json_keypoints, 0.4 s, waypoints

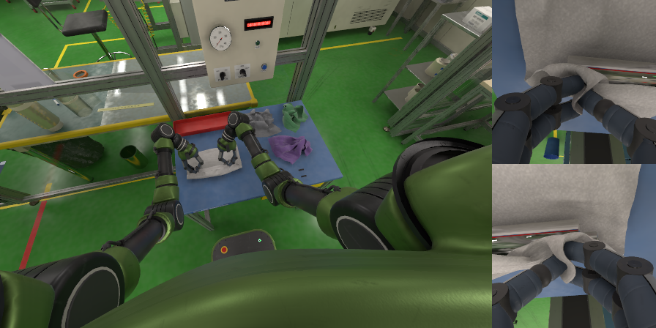R 520 -33 860, -37 0 -93, 1 -100 0, 0, tips 0 -13 143, 12 -2 143, -12 -5 143. L 520 151 860, -37 0 -93, 0 -100 0, 0, tips 0 11 144, 12 0 146, -12 1 144. Base. Camera 96 -15 1634, 45 -11 -88, -23 -97 0
{"right": {"points": [563.8, -32.7, 971.5, 519.6, -23.1, 859.8, 519.7, -43.1, 859.9], "thumb": [0.0, -13.0, 143.1], "index": [11.5, -2.3, 143.3], "middle": [-11.5, -4.5, 143.3]}, "left": {"points": [564.6, 150.7, 971.5, 520.2, 141.1, 860.0, 520.3, 161.1, 860.0], "thumb": [0.0, 11.3, 144.5], "index": [11.5, -0.4, 145.6], "middle": [-11.5, 1.0, 143.9]}, "base": [0.0, 0.0, 0.000]}

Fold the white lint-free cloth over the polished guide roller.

{"right": {"points": [589.2, -32.1, 962.1, 537.3, -22.3, 853.9, 537.4, -42.3, 853.9], "thumb": [0.0, 14.5, 126.0], "index": [11.5, -20.6, 131.8], "middle": [-11.5, -22.8, 131.5]}, "left": {"points": [589.5, 150.9, 962.9, 537.9, 141.3, 854.6, 537.9, 161.3, 854.6], "thumb": [0.0, -20.4, 124.4], "index": [11.5, 22.5, 130.8], "middle": [-11.5, 20.0, 131.7]}, "base": [-0.7, -0.4, 0.000]}
